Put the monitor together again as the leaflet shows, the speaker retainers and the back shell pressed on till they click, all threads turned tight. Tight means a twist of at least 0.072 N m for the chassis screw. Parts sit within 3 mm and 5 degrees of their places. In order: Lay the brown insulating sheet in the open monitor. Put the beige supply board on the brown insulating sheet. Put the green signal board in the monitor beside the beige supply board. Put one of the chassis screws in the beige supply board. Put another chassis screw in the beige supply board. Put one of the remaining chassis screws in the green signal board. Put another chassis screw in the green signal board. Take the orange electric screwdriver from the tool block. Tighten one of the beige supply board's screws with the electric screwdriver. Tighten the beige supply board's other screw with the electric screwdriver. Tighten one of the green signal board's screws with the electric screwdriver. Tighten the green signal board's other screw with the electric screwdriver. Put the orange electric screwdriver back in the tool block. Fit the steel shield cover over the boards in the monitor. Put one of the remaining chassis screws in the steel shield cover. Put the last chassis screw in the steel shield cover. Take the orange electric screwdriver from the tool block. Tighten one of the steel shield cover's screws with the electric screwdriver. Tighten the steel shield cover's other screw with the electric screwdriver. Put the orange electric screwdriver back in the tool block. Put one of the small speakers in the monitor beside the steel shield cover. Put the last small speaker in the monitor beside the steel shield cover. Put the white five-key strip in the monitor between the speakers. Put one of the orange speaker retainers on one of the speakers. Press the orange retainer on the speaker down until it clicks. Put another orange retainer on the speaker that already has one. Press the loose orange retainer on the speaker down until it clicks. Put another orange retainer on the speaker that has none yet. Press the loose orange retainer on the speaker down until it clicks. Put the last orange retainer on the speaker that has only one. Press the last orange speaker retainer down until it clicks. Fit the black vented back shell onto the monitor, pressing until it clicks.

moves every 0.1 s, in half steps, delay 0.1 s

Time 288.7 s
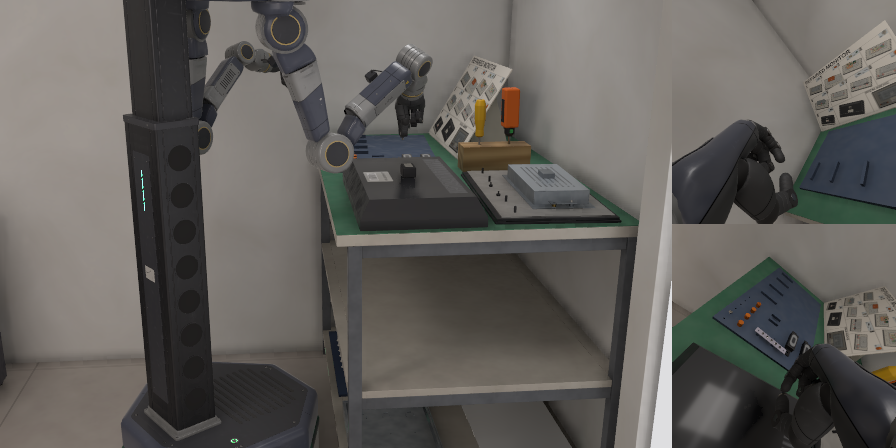C518 R550602756500600500504500600000t518534607i519554608m507545565r490542558l478541553e502599701 L480581855544582537437557448006t517468607i518438608m506457574r490460566l479461559e407604776

R566496440498538499500
R564498440500538500500
R564498440501538498500
R566498440501538498500
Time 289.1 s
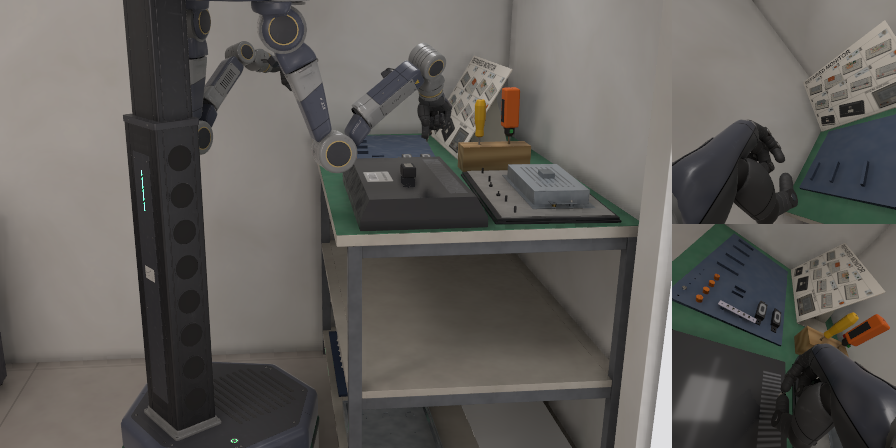C518 R565601743499600500533500594000t518535606i519554608m507543567r490542560l479540554e504598699 L480581855544582537437557448006t517468607i518438608m506457574r490460566l479461559e407604776

R566500438498538499500
R566500438498538499500
R566500440501538498500
R564502440501538498500
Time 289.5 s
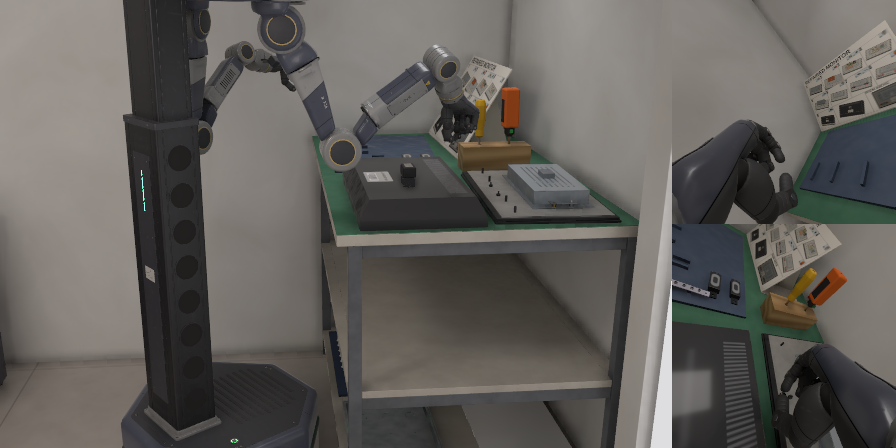C518 R580601730499600500558500581000t518535606i519554608m507543567r490542560l479540554e508597698 L480581855544582537437557448006t517468607i518438608m506457574r490460566l479461559e407604776

R563502441500538500500t501504498i501496498
R563504441498538499500m500501499r500500499l500501499
R563508441499538498500r500500498
R564510440501538498500t500505498i501495498m500501498l500501498
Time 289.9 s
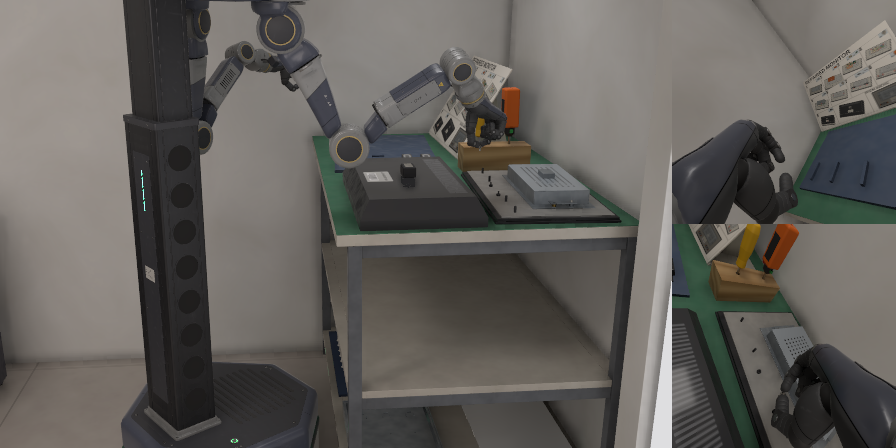C518 R594603717499600500579501561000t518535606i519554608m507544567r490542560l479540554e513594697 L480581855544582537437557448006t517468607i518438608m506457574r490460566l479461559e407604776

R564512440500538500500m500501498r499501498l500501498
R563514441498538499500m500500498r499501498
R563516441499538498500m500500498
R563516441499538498500
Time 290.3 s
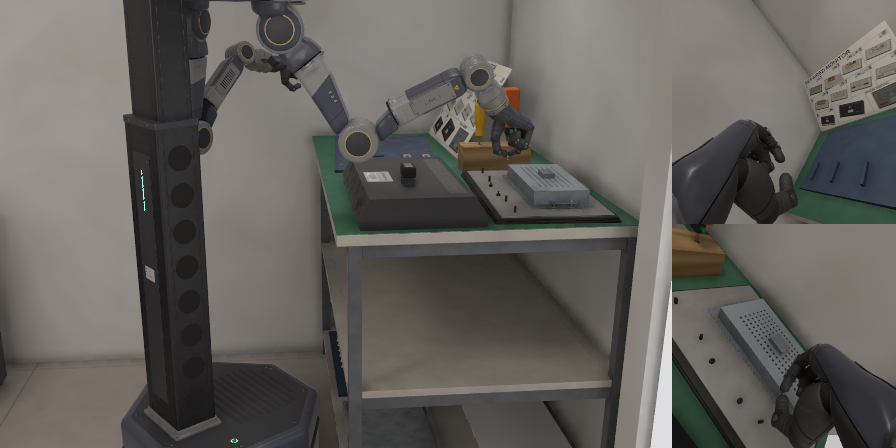C518 R609606704499600500593501536000t518535607i519554608m507545564r490542557l478542552e519591695 L480581855544582537437557448006t517468607i518438608m506457574r490460566l479461559e407604776

R563516441499538498500
R563514443501538498500
R559514447501536498500
R545518459499528498500
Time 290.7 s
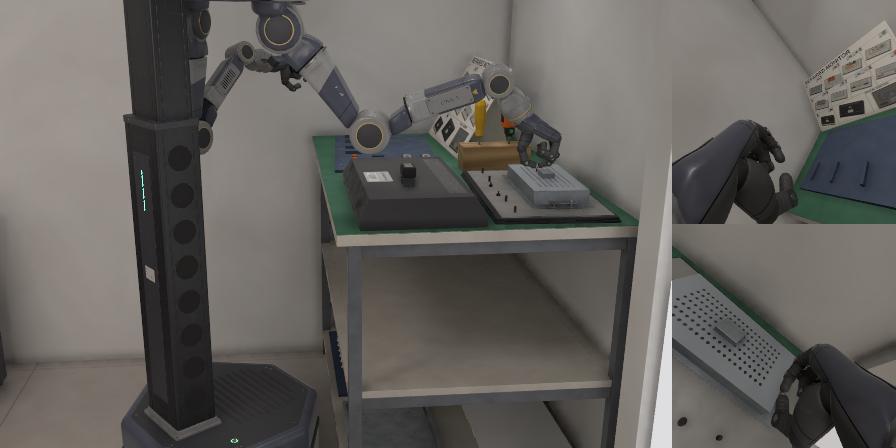C518 R623609691499600501600501508000t518535607i519554609m507545563r490543557l478542552e526585694 L480581855544582537437557448006t517468607i518438608m506457574r490460566l479461559e407604776

R526524474499518498500
R510520488
R501508496l500500499
R498500501498500499500t500503499i500497498m500500501l500499500
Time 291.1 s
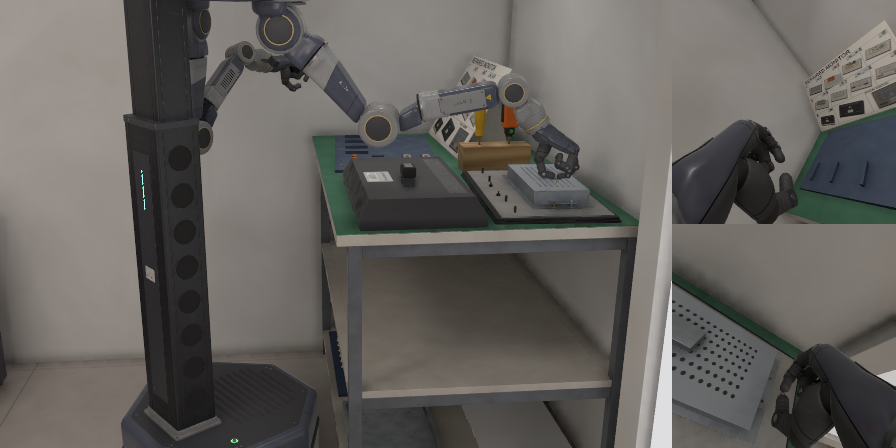C518 R630614685500600501600500494000t518535607i519554609m507545563r490543557l478542552e529581693 L480581855544582537437557448006t517468607i518438608m506457574r490460566l479461559e407604776

Rm500500503r500499502l501499502
Rm500499504
Rt501503499r500499503l501499502
hold
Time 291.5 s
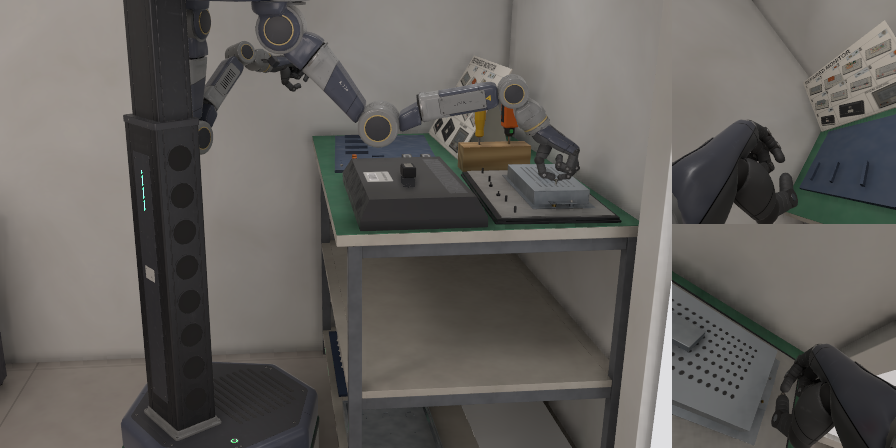C518 R630615685500600500600500494000t517534607i519554608m507544566r490542558l479541553e529581693 L480581855544582537437557448006t517468607i518438608m506457574r490460566l479461559e407604776

hold
hold
R496496501
hold
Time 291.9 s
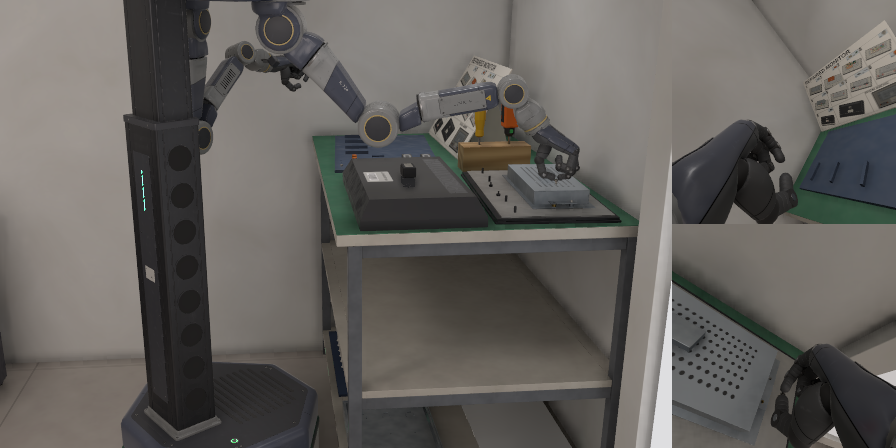C518 R630615685500600500600500494000t518534607i519554608m507544567r490541560l479540554e529581693 L480581855544582537437557448006t517468607i518438608m506457574r490460566l479461559e407604776

hold
hold
R497514503
R498530506500502500500
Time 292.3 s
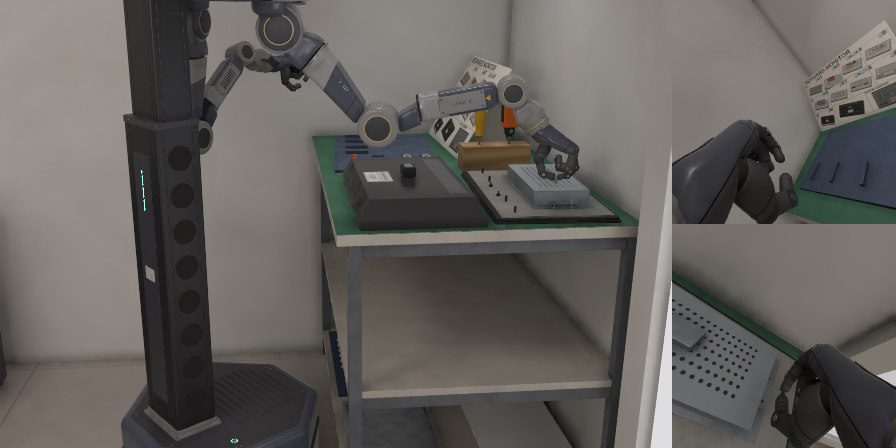C518 R630615685500600500600500494000t518534607i519554608m507544567r490541560l479540554e529582693 L480581855544582537437557448006t517468607i518438608m506457574r490460566l479461559e407604776

R499540504
R498540501
R496532501
R498518499
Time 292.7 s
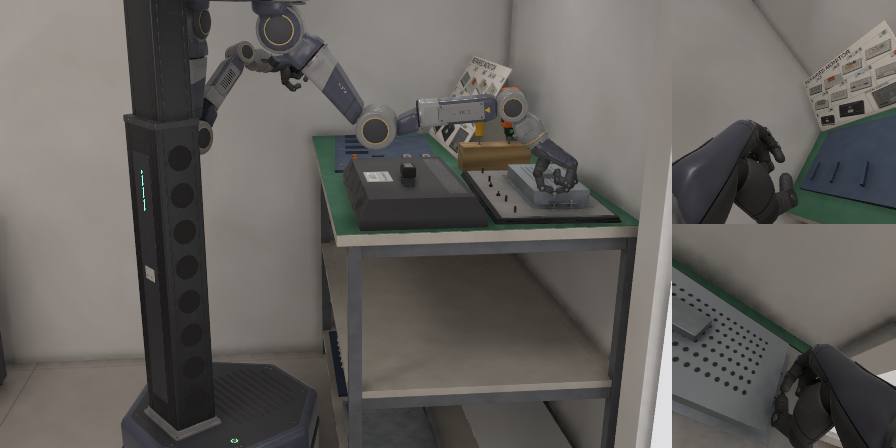C518 R630623686500600500600500493000t518534607i519554608m507544567r490541560l479540554e528583694 L480581855544582537437557448006t517468607i518438608m506457574r490460566l479461559e407604776

R498510499
R498506499
hold
hold
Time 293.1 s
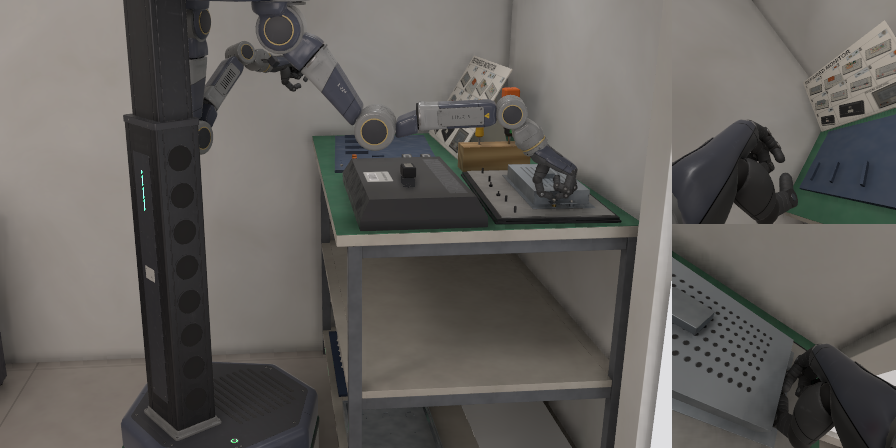C518 R630626686500600500600500493000t518535607i519554608m507544567r490541560l479540554e527583694 L480581855544582537437557448006t517468607i518438608m506457574r490460566l479461559e407604776

hold
R498500501
R498502501
hold
hold
